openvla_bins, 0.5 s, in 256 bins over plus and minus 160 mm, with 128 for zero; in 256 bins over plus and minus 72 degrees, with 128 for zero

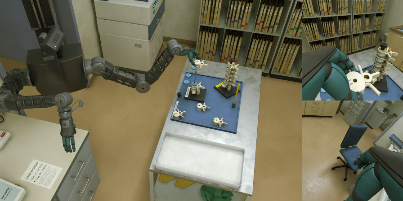R -397 207 1579, 5 71 71, 9 70 -71, 96, tips 15 -12 123, 21 106 124, 4 106 125, -13 107 122. L 299 -253 2023, 52 75 40, -46 65 -60, 43, tips 15 -17 125, 24 -74 125, 6 -74 125, -10 -42 56. Base. Camera 1604, -2 -69 -72

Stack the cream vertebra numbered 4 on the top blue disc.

128 128 128 128 128 128 255 128 128 128 128 128 128 128 128 128 128 128 128 128 133 133 128 129 127 74 128 128 128 128 128 128 128 128 128 128 128 128 128 128 128
